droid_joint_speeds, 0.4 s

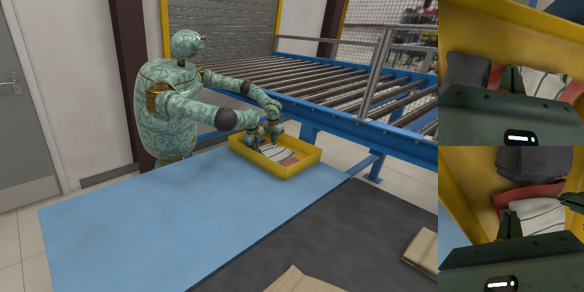R joints 97 19 -105 100 -126 69 -74, 496 9 40, 20 26 -95, 57 75 32, 3. L joints 89 20 -90 79 -143 104 80, 584 117 43, 13 12 -98, 80 -60 4, 3. Torso joints 264. Base. Camera 569 -1161 655, -20 86 -46, 97 24 3

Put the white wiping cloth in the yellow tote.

[0.02, -0.03, -0.02, -0.03, 0.04, 0.05, -0.03, 0.81, 0.01, 0.00, -0.02, 0.00, 0.00, 0.01, -0.03, 0.78, 0.000, 0.000, 0.000, 0.000]
